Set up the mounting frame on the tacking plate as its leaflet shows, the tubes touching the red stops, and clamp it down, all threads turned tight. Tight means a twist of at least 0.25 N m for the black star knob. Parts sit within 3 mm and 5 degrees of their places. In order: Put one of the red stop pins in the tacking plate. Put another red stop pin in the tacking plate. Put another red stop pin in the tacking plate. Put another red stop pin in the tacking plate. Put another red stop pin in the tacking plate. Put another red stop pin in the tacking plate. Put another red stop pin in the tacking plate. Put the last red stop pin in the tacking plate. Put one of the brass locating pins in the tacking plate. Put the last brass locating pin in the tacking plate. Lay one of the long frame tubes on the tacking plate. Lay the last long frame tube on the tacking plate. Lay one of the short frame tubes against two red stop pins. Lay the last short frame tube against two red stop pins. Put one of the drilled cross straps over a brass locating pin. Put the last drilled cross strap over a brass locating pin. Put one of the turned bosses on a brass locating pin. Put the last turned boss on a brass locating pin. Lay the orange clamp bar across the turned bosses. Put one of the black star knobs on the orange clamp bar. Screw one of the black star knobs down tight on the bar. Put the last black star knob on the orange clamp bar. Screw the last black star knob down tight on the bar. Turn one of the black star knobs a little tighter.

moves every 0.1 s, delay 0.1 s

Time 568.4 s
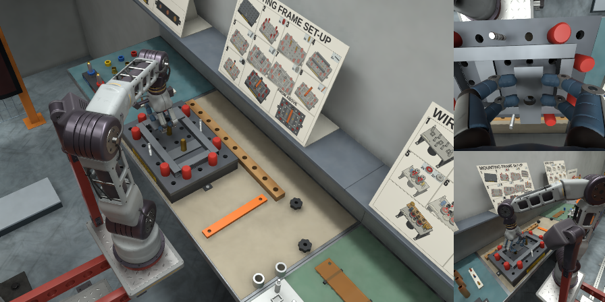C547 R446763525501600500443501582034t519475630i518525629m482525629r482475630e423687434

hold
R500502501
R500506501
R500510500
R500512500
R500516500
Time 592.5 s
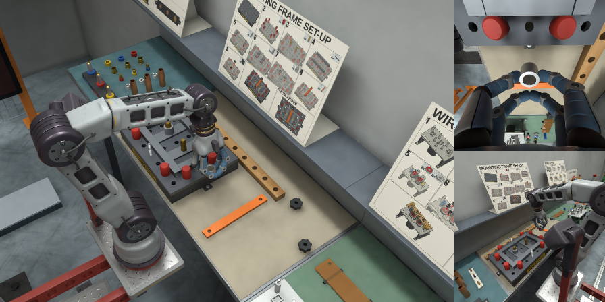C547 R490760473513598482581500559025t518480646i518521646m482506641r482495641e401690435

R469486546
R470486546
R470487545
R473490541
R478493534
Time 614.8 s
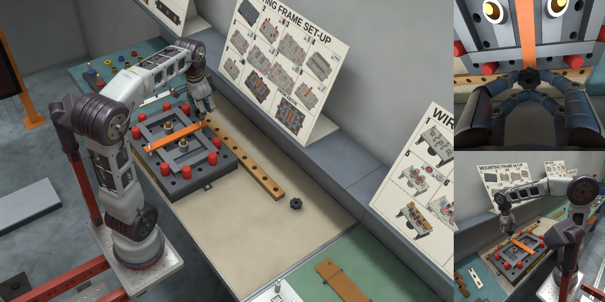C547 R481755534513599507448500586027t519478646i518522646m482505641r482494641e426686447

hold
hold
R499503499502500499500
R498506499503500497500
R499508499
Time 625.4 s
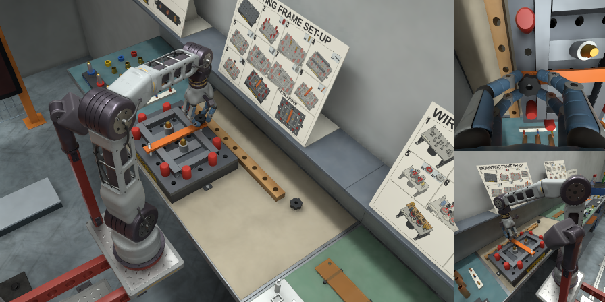C547 R479762532500600501420501440021t519482647i518519647m482519647r482481647e429686452

R500500500500498500500t500504498i500494498m500494498r500506498
R500500500500504500500t500507497i500490496m500489496r500511496
R500500500500523500500t500509496i500488495m500487495r500513495
R500500500500543500500m500487495r500513495
R500500500500553500500i500489496
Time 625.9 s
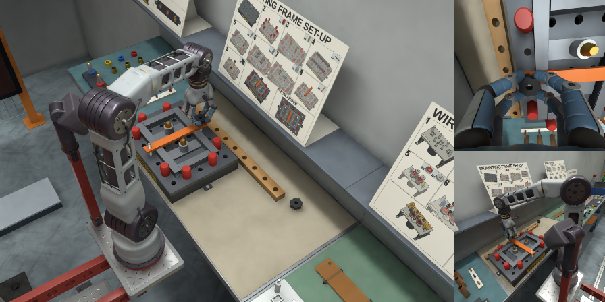C547 R479762532501600501411501455014t519485646i518515646m482516646r482484646e429686452

R500500500501555500500t500508497i500488495m500486494r500513495
R500499500501555500500t499510496i500486494m500484493r500515494
R500499500500555500500t499511496i500484494m500482493r500517493
R500499500500555500500i500484493m500482492
R500499500500556500500
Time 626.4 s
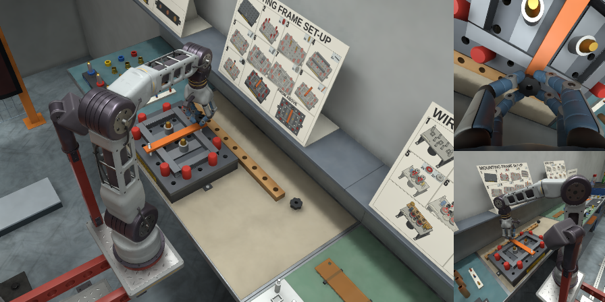C547 R478762532501600501414501551012t519486646i518514645m482515646r482484646e429686452

R500499500501556500500
R500499500501555500500i500485494
R500499500501555500500
R501499500500555500500
R501499500500555500500
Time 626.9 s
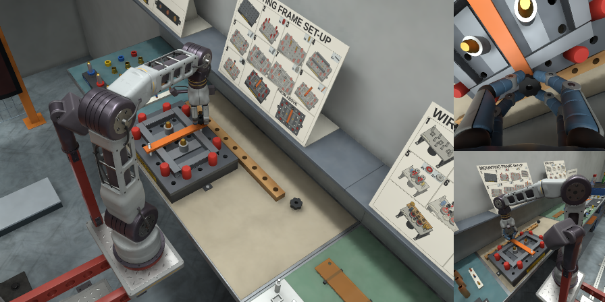C547 R478763533501600501497499600012t519486646i518514645m482515646r482484646e429686452

R500499500501556500500
R500499499501556500500
R500499499501555500500t500507497i500489496m500487495r500513495
R500499499500555500500t500502499i500496499m500495499r500504499
R500499499500552500500t500499500i500500499m500501500r500499500
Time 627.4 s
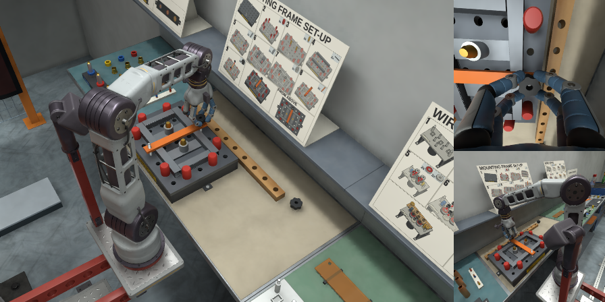C547 R478763533501600501583499556013t519486646i518515646m482516646r482485646e429686452

R500499500500533500500i500500499
R500500499500513500500t500499500i500500499r500499500
R500500499i500501500m500500499r500499500
Rt500498500i500503500m500502500r500497500
Rt499493500i500506501m500506500r500493500
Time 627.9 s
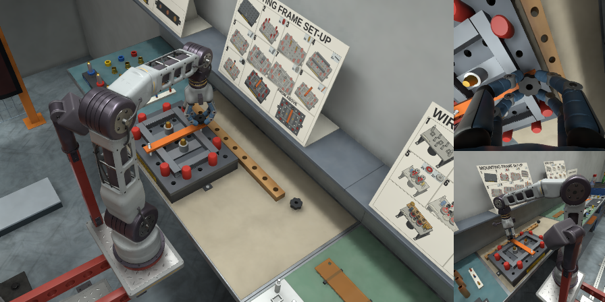C547 R479762533501600500598499518018t519483646i518517646m482518646r482482646e429686452

Rt499492500i500508501m500506500
R500500500i500505501m500504500r500497500
R500500500500497500500t500499500i500502500
R500500500500479500500
R500500500500459500500
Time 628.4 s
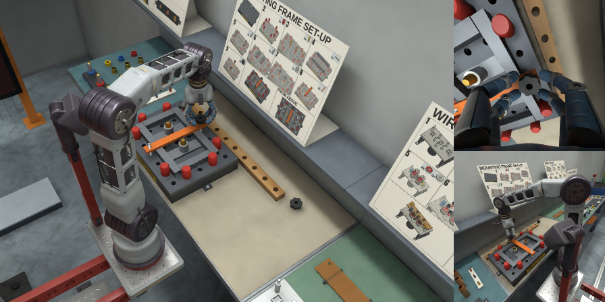C547 R479762532501600500597499523032t518476646i518524646m482523646r482477646e429686452

R500500500500448500500
R500500500500445500500
R500500500499444500500
R500500500499444500500
R500500501500445500500
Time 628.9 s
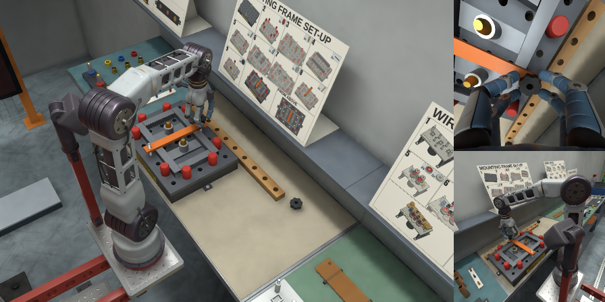C547 R479762532501600500537499593031t518477646i518524646m482523646r482477646e429686452

R500500500500445500500
R500500500500445500500
R500500500500445500500
R500500500499445500500
R500500500499444499500
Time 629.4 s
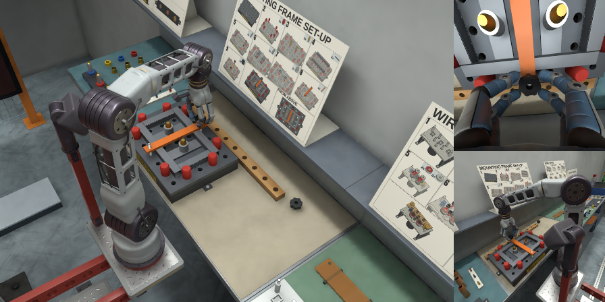C547 R479762532501600501441500581031t518477646i518524646m482523646r482477646e429686452

R500500500500444500500
R500500500500445500500
R500500500500445500500
R500500500500445500500i500499500m500499500
R500500500499445500500t500504500i500496500m500496500r500504500
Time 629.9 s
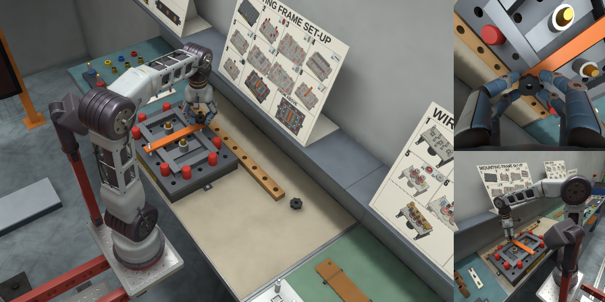C547 R478762532500600501400500492031t518477646i518524646m482523646r482477646e429686452

R500500500499447499500
R500500500500465500500t500504500i500496500m500496500r500504500
R500500500500486500500t500504500i500496500m500496500r500504500
R500501500500497500500t500504500i500496500m500496500r500504500
R500500500500502500500t500504500i500496500m500496500r500504500
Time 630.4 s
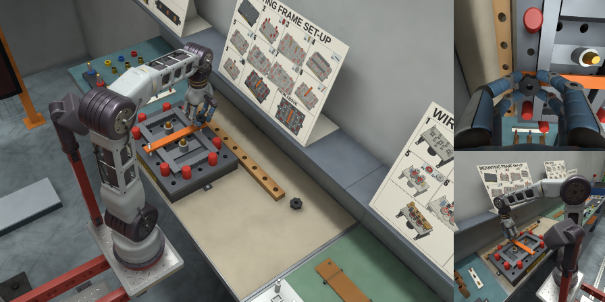C547 R479762533501600501423501436020t518482646i518518646m482518646r482482646e429686452

R500500500500521500500t500502499i500496498m500496498r500505498
R500500500500542500500t500506497i500490496m500489496r500511496
R500500500501553500500t500510495i500485493m500484493r500515493
R500500500501555500500t500511496i500485494m500484494r500515494
R500499500500555500500t500511496i500484494m500483493r500516493
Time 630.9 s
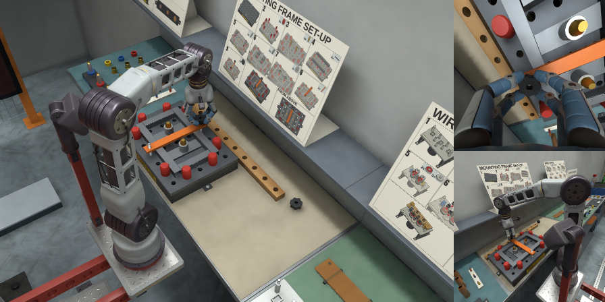C547 R479763533501600501400501490014t518485645i518515645m482515645r482485645e429686452

R500499500500555500500t500510496
R500499500500556500500r500516493
R500499500501556500500
R500499500501555500500
R500499500501555500500
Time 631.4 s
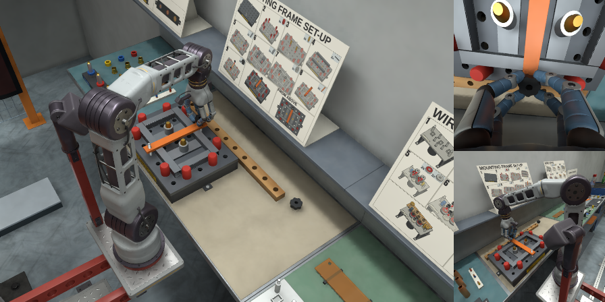C547 R478763533501600501439500579013t519486645i518515645m482515645r482485645e429686452

R500499500500556500500
R500499500500556500500
R500499500500555500500
R500499499501555500500
R500499499501556500500
